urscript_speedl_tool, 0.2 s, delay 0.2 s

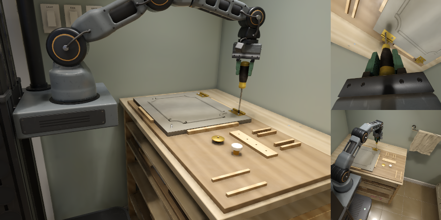R 296 160 892, -1 100 0, -93 -1 36, 32. Base. Camera 362, 0 33 94, 100 -1 0

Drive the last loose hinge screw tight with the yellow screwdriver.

speedl(in_tool([-0.002, -0.007, -0.007, -0.01, -0.02, 1.54]), a=5)
rq_move(252)
set_base([0.000, 0.000, 0.00])
